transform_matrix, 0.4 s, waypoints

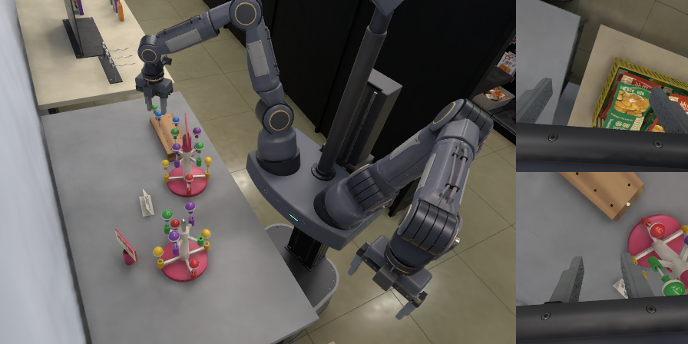R 327 -504 241, -1 2 -100, -51 86 2, 41. L 380 402 394, 0 0 -100, 0 100 0, 110. Base. Camera 857 428 1068, -54 -44 -72, -73 67 13
right matrix: -0.859 -0.512 -0.012 0.327 -0.512 0.859 0.020 -0.504 0.000 0.023 -1.000 0.241; gripper: 0.041
left matrix: -1.000 0.000 -0.002 0.380 0.000 1.000 0.001 0.402 0.002 0.001 -1.000 0.394; gripper: 0.110
base: 0.000 0.000 0.000

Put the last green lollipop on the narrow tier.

right matrix: -0.846 -0.533 -0.007 0.263 -0.533 0.846 0.003 -0.627 0.005 0.006 -1.000 0.170
left matrix: -1.000 0.000 -0.001 0.380 0.000 1.000 0.001 0.402 0.001 0.001 -1.000 0.394
